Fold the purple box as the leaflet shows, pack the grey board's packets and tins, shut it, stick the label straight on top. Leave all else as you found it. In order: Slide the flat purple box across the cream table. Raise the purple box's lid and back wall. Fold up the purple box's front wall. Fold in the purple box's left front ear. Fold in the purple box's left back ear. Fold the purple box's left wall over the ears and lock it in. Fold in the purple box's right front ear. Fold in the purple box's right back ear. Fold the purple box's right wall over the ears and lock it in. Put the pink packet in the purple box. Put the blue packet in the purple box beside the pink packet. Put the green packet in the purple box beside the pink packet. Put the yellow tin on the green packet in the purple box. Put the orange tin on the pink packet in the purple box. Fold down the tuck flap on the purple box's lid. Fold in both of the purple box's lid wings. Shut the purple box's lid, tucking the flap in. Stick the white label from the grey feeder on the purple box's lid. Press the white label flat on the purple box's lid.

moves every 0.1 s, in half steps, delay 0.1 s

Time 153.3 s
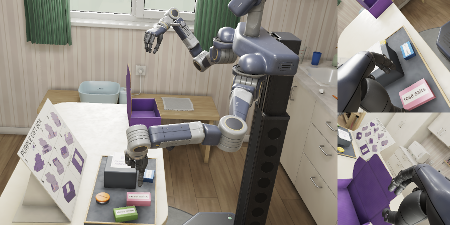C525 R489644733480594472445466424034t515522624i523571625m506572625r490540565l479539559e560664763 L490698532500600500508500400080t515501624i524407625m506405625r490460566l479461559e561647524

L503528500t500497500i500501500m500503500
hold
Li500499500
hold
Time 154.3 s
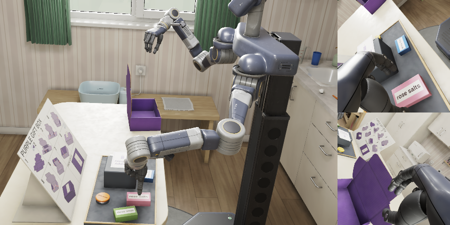C525 R489644733480594472445466424034t515522624i523571625m506572625r490540565l479539559e560664763 L490707532500600500508500400073t515497624i524410625m506409625r490460566l479461559e560652525

L500548500
L501546501e490510507
L503536500e493504504
L503526500
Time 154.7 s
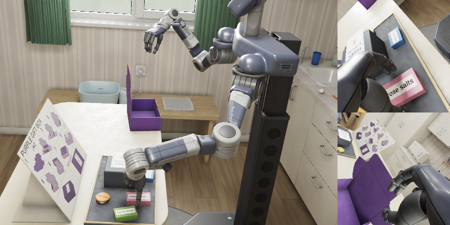C525 R489644733480594472445466424034t515522624i523571625m506572625r490540565l479539559e560664763 L489717532500600500507500400072t515497624i524410625m506409625r490460566l479461559e558656527

hold
hold
Lt500495500i500504500m500504500
Li500505500m500505500
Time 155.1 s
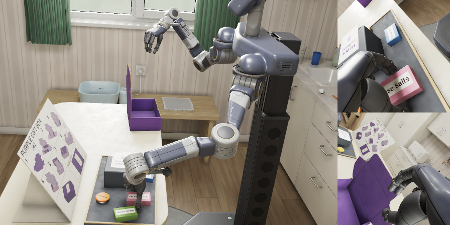C525 R489644733480594472445466424034t515522624i523571625m506572625r490540565l479539559e560664763 L489720532500600500507500400072t515497624i523410625m506409625r490460566l479461559e558657528

Lt500495500i500505500m500505500
Lt500495500i500505500m500505500
Lt500495500i500505500m500505500
Lt500495500i500505500m500505500
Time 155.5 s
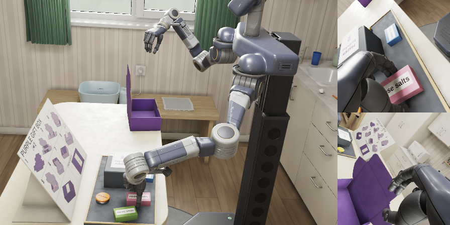C525 R489644733480594472445466424034t515522624i523571625m506572625r490540565l479539559e560664763 L489720532500600500507500400060t515491624i523416625m506415625r490460566l479461559e558657528

Lt500496500i500505500m500505500
Lt500496500i500505500m500505500
Lt500496500i501500500m500505500
Lt500501500i500499500m500502500
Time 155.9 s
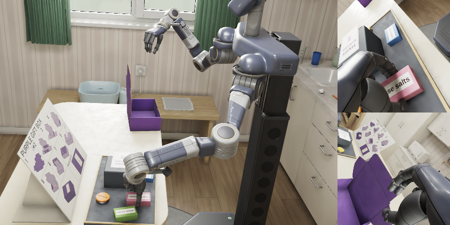C525 R489644733480594472445466424034t515522624i523571625m506572625r490540565l479539559e560664763 L489720532500600500507500400049t515486624i523422625m506422625r490460566l479461559e558657528

L501502499t500495500i500503500m500503499
Lt501487498i499507499m500506498r500500497l500500498
Lt501482497i499509499m500508498l501500497
Lr500500497
Lt501483497i499510499m500510498r500500497l501499498
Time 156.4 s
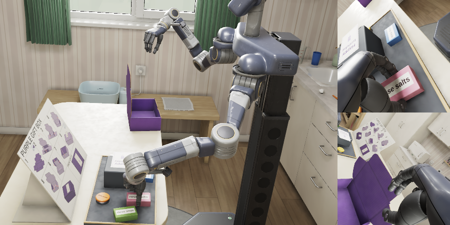C525 R489644733480594472445466424034t515522624i523571625m506572625r490540565l479539559e560664763 L489720532500600500507500400046t515484624i524423625m506423625r490460563l479461557e558657528

Ll500500498
Lr500500497l500500498
L501500501
L501490501t501482497r500499497l500499498
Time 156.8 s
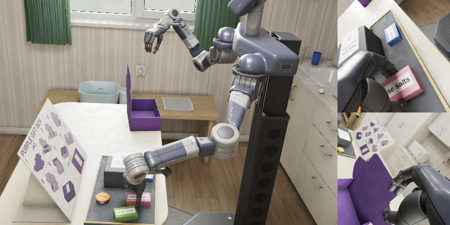C525 R489644733480594472445466424034t515522624i523571625m506572625r490540565l479539559e560664763 L489720532500600500507500400045t515484624i523424626m506424625r491460560l479460555e558657528

L501474499
L501440499
L503412506r499499498l500499498e510456482
L504410527500494500500e520460480
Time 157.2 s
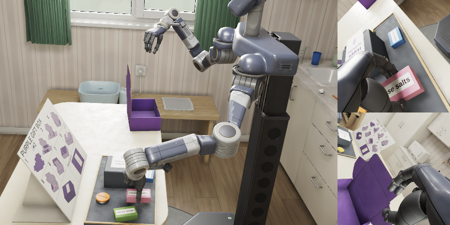C525 R489644733480594472445466424034t515522624i523571625m506572625r490540565l479539559e560664763 L489713531500600500508500400045t515484624i523424626m506424625r491459558l479459553e559654526

L506424551500486500500e531476483
L504456578500480500500r500498499e534496489
L506484596500474500500e535510493
L507500603503472500500e530512496
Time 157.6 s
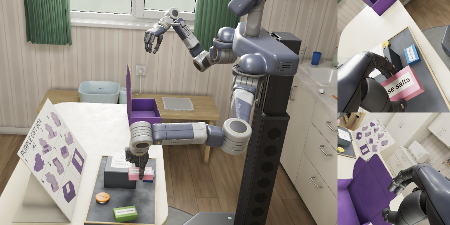C525 R489644733480594472445466424034t515522624i523571625m506572625r490540565l479539559e560664763 L490697542500600499517499401045t515484624i523424626m506424625r490458556l478459551e566650523

L507502603503472500500
L507502603501472501500
L507502603501472501500e504506501
L507502603500474500500e494498500
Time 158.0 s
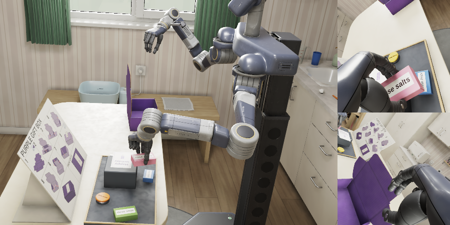C525 R489644733480594472445466424034t515522624i523571625m506572625r490540565l479539559e560664763 L491697562500600499535499406045t515484624i523424626m506424625r490457556l478459551e572653522

L506502602500474500500e482494501
L506502605501472501500e472490503
L507502603501472501500e460486506
L507502603503472500500e445486513
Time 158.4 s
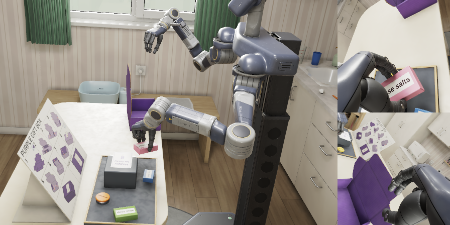C525 R489644733480594472445466424034t515522624i523571625m506572625r490540565l479539559e560664763 L492697588500600499556499417045t515484624i523424626m506424625r490457556l478459551e568653523

L506502602503472500500
L507502603500472500500
L507502603500472500500
L506502602501472501500
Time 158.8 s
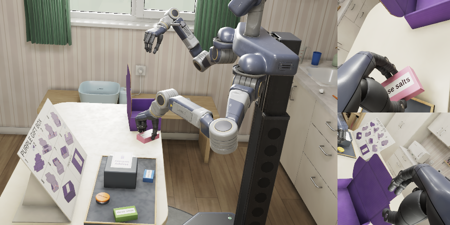C525 R489644733480594472445466424034t515522624i523571625m506572625r490540565l479539559e560664763 L493698611500600499572499430045t515484624i523424626m506424625r490457556l478459551e554652528

L506502602501470501500
L506500602500470500500e405512586
L503500602500472500500e409508599
L500502602501472501500e418504610
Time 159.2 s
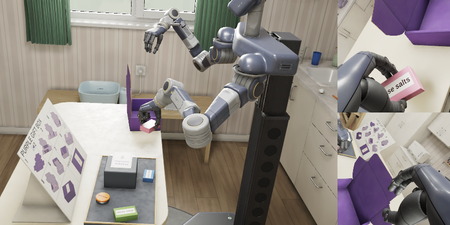C525 R489644734480594472445466424034t515522624i523571625m506572625r490540565l479539559e560664763 L494698632500600500583500445045t515484624i523424626m506424625r490457556l478459551e534656544

L497504602501472501500e429502619
L490502600500472500500e441496624
L489502602500474500500e453490626
L487500600501474501500e467488626
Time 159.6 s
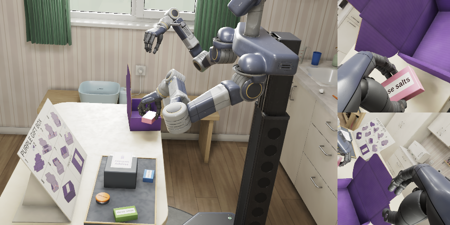C525 R489644734480594472445466424034t515522624i523571625m506572625r490540565l479539559e560664763 L492698657501600500594499467045t515484624i523424626m506424625r490457556l478459551e518658570

L489502599501472501500e479484626
L490502600501472501500
L489500602500474503500
L487502600500474500500
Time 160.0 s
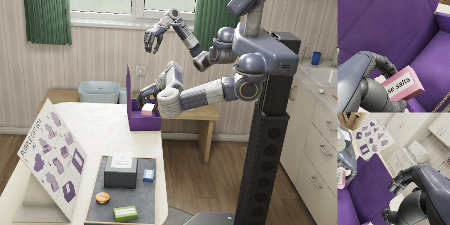C525 R489644734480594472445466424034t515522624i523571625m506572625r490540565l479539559e560664763 L489698680501600500599499487045t515484624i523424626m506424625r490457556l478459551e514655598

L489504599500474500500e528474627
L489508593501476501500e538470620
L489516585503478503500e549474615
L491542562501484501500e552492589
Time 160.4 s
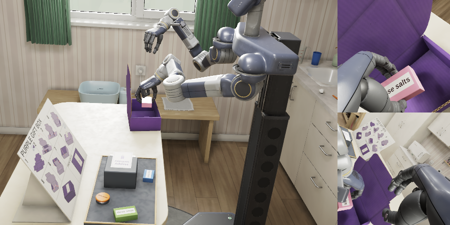C525 R489644734480594472445466424034t515522624i523571625m506572625r490540565l479539559e560664763 L486700703501600499600499507045t515484624i523424626m506424625r490457556l478459551e520651626

L497574537501490501500e548512562
L497584514e537522537
L499574501e524522518
L500554497
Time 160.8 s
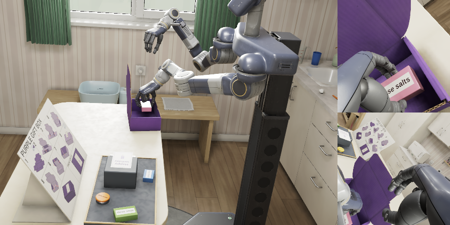C525 R489644734480594472445465424034t515522624i523571625m506572625r490540565l479539559e560664763 L485713713501600500599499517045t515484624i523424626m506424625r490457556l478459551e531653641

L501536496501500501500
L500522497
L503514500
hold
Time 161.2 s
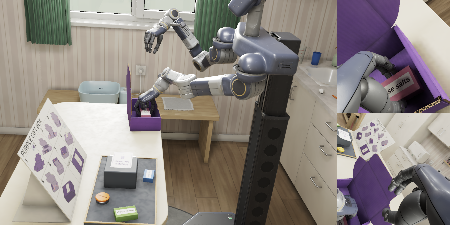C525 R489644734480594472445466424034t515522624i523571625m506572625r490540565l479539559e560664763 L485722712500600500599500517045t515484624i523424626m506424625r490457556l478459551e534656642

hold
hold
L503506497t500488498i500506499m499506499
Lt500497500i500501500m500501500
Lt500501500i500499500m500499500
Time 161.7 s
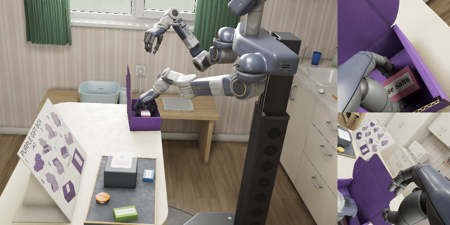C525 R489644734480594472445466424034t515522624i523571625m506572625r490540565l479539559e560664763 L485722713500600500599500517045t515484624i523424626m506424625r490457556l478459551e534656642

Lt500502500i500498500m501498500
Lt500503500i500497500m500497500
Lt500505500i500495500m500495500r500501501l500500501
L501500499t500503500r500502504l500500503
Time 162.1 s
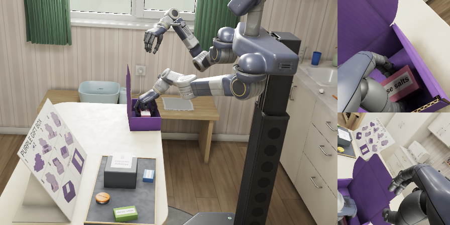C525 R489644734480594472445465424034t515522624i523571625m506572625r490540565l479539559e560664763 L485723713500600500599500517050t515486624i524422626m507422626r490457556l478459551e534657642

Ll500501503
L501498499r500502506l501502505
L503490497r500500504l500501503
L503478497r500500504l500500503
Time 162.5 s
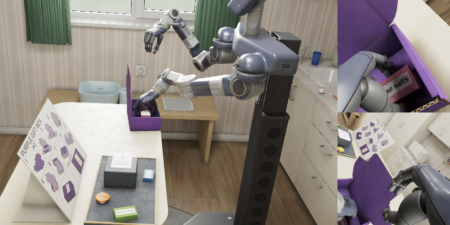C525 R489644734480594472445465424034t515522624i523571625m506572625r490540565l479539559e560664763 L485723713500600500599500517057t515489624i524417626m506417625r490459560l478460555e534657642

L501460499r500500502l500500502
L501440499r500500502
L500424497r500500502
L503418489499504501500t500506500i500494500m500494500l501500501
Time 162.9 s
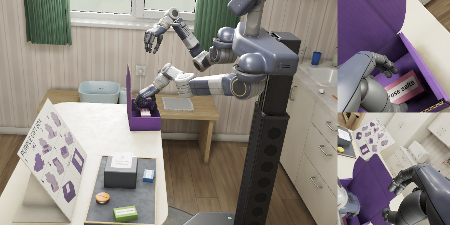C525 R489644734480594472445465424034t515522624i523571625m506572625r490540565l479539559e560664763 L485714713500600500599500517057t515490624i524417626m506417625r490459564l478460558e531654640

L507430462494514500500t500514500i500486500m500486500r500501501e455472452
L509448435490522501500i500487500m500487500e445480425
L509466415489528503500l500501501
L510478408489532503500
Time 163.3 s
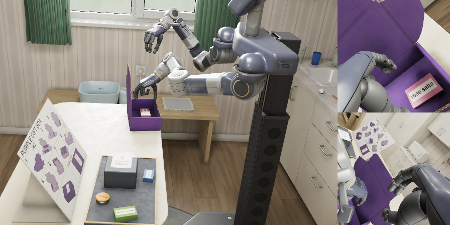C525 R489644734480594471445465424034t515522624i523571625m506572625r490540565l479539559e560664763 L485698705499600497600502507081t515501625i524405626m506405626r490460566l479460559e522649630

L511484407489534503500
L513484408487534501500e472492398
L514486407487534501500
L513486408487534501500
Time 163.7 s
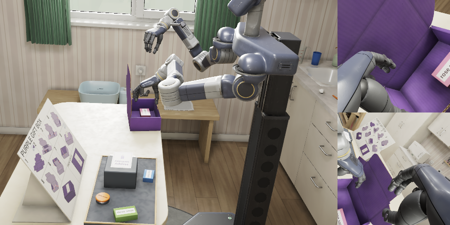C525 R489644734480594472445465424034t515522624i523571625m506572625r490540565l479539559e560664763 L487693685494599489598504482086t515504624i524403626m506403626r490460566l479461560e513650606

L513486408487532501500e496488402
L513486408486532503500e501480400
L513486408487534504500e511482398
L511486407489534503500e521482394
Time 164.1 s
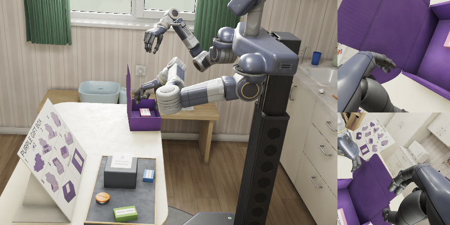C525 R489644734480594472445465424034t515522624i523571625m506572625r490540565l479539559e560664763 L489689664488598482590504457086t515504624i524403626m506403626r490460566l479461560e512648583

L513492405489532503500e531482393
L513496405490532504500e545488390
L513502405492534503500e561490385
L513508405493534504500e576492387
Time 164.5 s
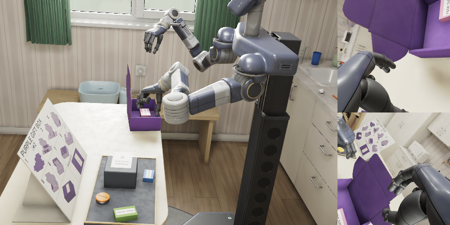C525 R489644734480594472445465424034t515522624i523571625m506572625r490540565l479539559e560664763 L491687646480596479578502438086t515504624i524403626m506403626r490460566l479461560e520646559

L513516405496534507500e593492393
L513522405496534507500
L513524402496534507500
L511524401496534507500
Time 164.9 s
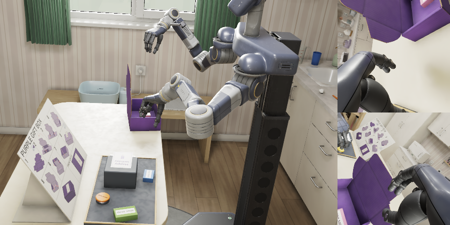C525 R489644734480594472445465424034t515522624i523571625m506572625r490540565l479539559e560664763 L493689626471594481559502419086t515504624i524403626m506403626r490460566l479461560e540645534

L511526401496534507500e619448438
L513526405497534506500e600428459
Re497492503 L510522414497530506500e582434475
L506520421499526507500e574482486
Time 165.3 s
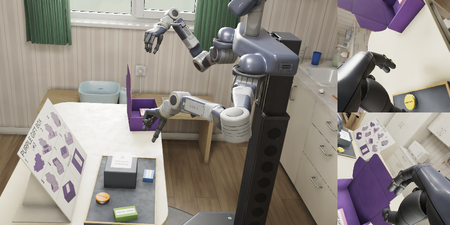C525 R489644733480594472445465424034t515522624i523571625m506572625r490540565l479539559e560664763 L495695602461591488533502406086t515504624i524403626m506403626r490460566l479461560e566636520

L507522419499528507500e585558494
L511524412496532507500e588588503
L513524405496536507500e566568510
L513526405497536508500e541546513
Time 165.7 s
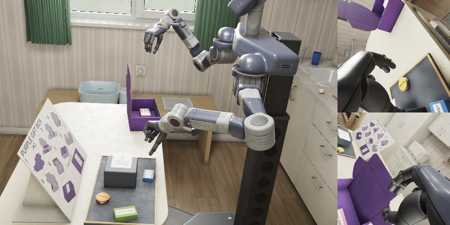C525 R489644734480594472445465424034t515522624i523571625m506572625r490540565l479539559e560664763 L496699584454589496512501401086t515504624i524403626m506403626r490460566l479461560e585644519

L509518432499528507500
L504508470
hold
hold
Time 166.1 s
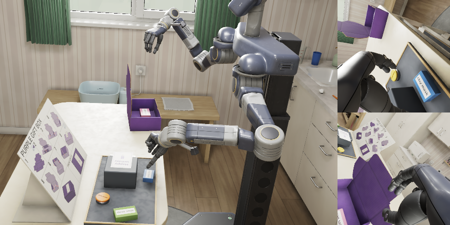C525 R489644733480594472445466424034t515522624i523571625m506572625r490540565l479539559e560664763 L498702569450586504493501400086t515504624i524403626m506403626r490460566l479461560e592652521

L503506503t500499500
L501522501t500497501m500501500
L500540500499498499500t501491501i500503500m500504500r500499498l500499498
L499548499t500498500i500501500m500501500r500499500l500499500e494512503
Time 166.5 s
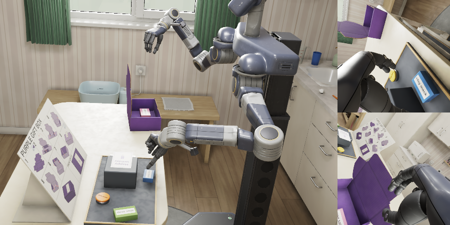C525 R489644734480594472445466424034t515522624i523571625m506572625r490540565l479539559e560664763 L498704570450586504493500400085t515503625i524403626m506403626r490460566l479461560e592653521

L500550500t500493501i500503501m500503500r500500499l500500499e496516504
L501550499t500504500i500500499m500499500r500500501l500500501e499520507
L503546500t500504499i500500499e499518507
L503536500e499512504
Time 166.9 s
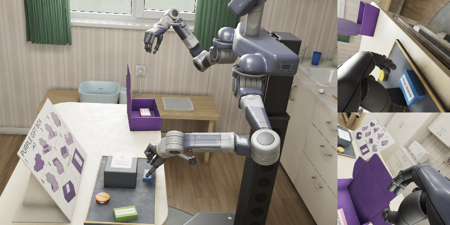C525 R489644733480594472445466424034t515522624i523571625m506572625r490540565l479539559e560664763 L497715569450587503494500400076t515497626i524406626m506406626r490460565l478461559e591658523

L501526499i500499500e499506501
hold
hold
Lt500495500i500505500m500504500
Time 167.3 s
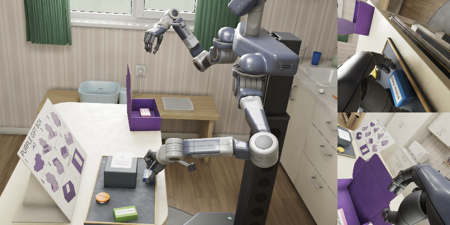C525 R489644733480594472445466424034t515522624i523571625m506572625r490540565l479539559e560664763 L497720569450587503494500400082t515502624i524404625m506404626r490459566l478461560e591660524

L503502500t500494500i500506500m500505500
Lt500494500i500506500
Lt500494500i500506500m500505500
Lt500494500i500506500m500505500
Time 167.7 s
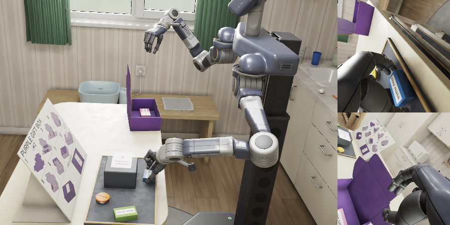C525 R489644733480594472445466424034t515522624i523571625m506572625r490540565l479539559e560664763 L498720570450587503494500400072t515496624i524410625m506409626r490459566l478461560e591660524

Lt500495500i500506500m500505500
Lt500495500i500506500m500505500
Lt500495500i500505500m500505500
Lt500501500i500500501m500505500
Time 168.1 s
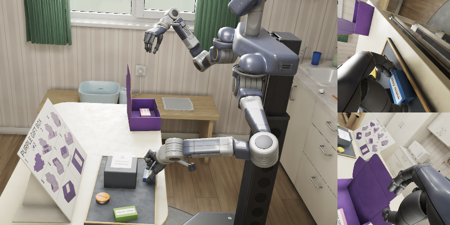C525 R489644733480594472445466424034t515522624i523571625m506572625r490540565l479539559e560664763 L498720570450587503494500400059t515490624i524417625m506415626r490459566l478461560e591660524

Lt500501500i500499500m500505500
Lt500495500i500503500m500502499
Lt501486499i500506499m500503499r500500498l501500498
Lt501480498i499509499m500506498r500500497
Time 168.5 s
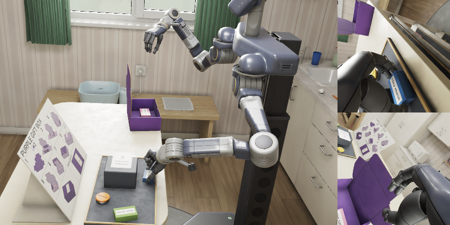C525 R489644733480594472445466424034t515522624i523571625m506572625r490540565l479539559e560664763 L498720570450587503494500400057t515490624i524418626m506418625r490459566l478461560e591660524

Lm500508498l501500497
Lt501481498i499510499m500509498r500500497
Lr500500497l501500498
Lr500500497l500500498
Lr500500497l500500498
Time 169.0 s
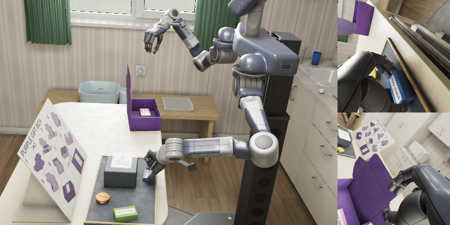C525 R489644733480594472445466424034t515522624i523571625m506572625r490540565l479539559e560664763 L498720570451587503494500400055t515488624i524419625m506418625r490460562l479461556e591660524

hold
L501500499r500499497l500499498
L501490499
L501474499
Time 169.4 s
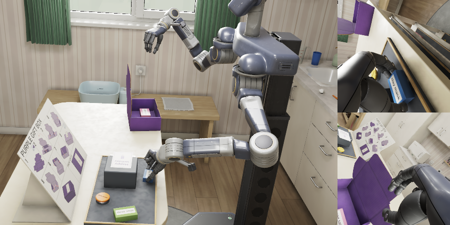C525 R489644733480594472445466424034t515522624i523571625m506572625r490540565l479539559e560664763 L497720569451587503494500400055t515488624i524419625m507418625r491459558l479460553e591660524

L500442500r499499499l500499498
L501416504e500452483
L501412524500498500500e493444482
L500426548r500499499e486448483
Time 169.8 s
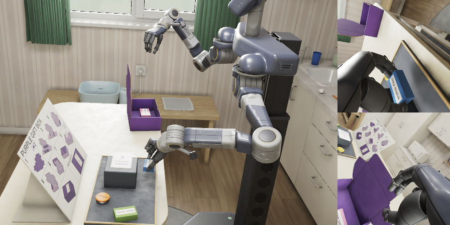C525 R489644733480594472445466424034t515522624i523571625m506572625r490540565l479539559e560664763 L497706570450587503494500400055t515488624i524419625m507418625r490458557l478459551e591654522

L499456575501498501500e469462489
L499484592501496501500e452472494
L497498599500494500500e439474496
L499502600e426472500
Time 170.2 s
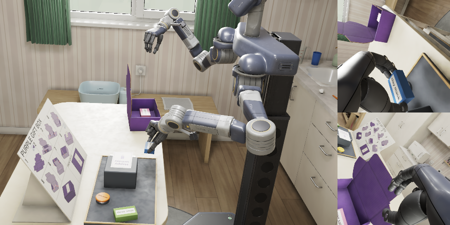C525 R489644733480594472445466424034t515522624i523571625m506572625r490540565l479539559e560664763 L497697585450587502496500400055t515488624i524419625m507418625r490458556l478459551e584646519

L499504600501496501500e418472506
L499502600501494501500
L500502602
L500502602500496500500
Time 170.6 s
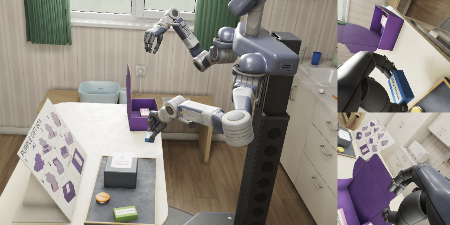C525 R489644733480594472445466424034t515522624i523571625m506572625r490540565l479539559e560664763 L496697607450587500500500400055t515488624i524419625m507418625r490457556l478459551e566641521

L499502600501494501500
L499502600501494501500
L497502599500494500500
L493502598500494500500
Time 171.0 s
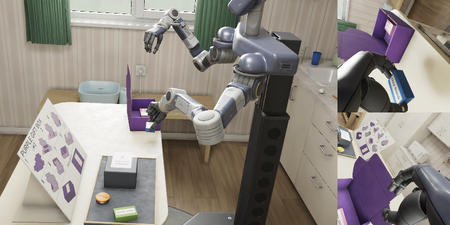C525 R489644734480594472445466424034t515522624i523571625m506572625r490540565l479539559e560664763 L495698633450587498504499400055t515488624i524419625m507418625r490457556l478459551e545648532

L486504596501494501500
L480504596501496501500e428514589
L475502596501496501500e434502592
L469500593501496501500e443498593
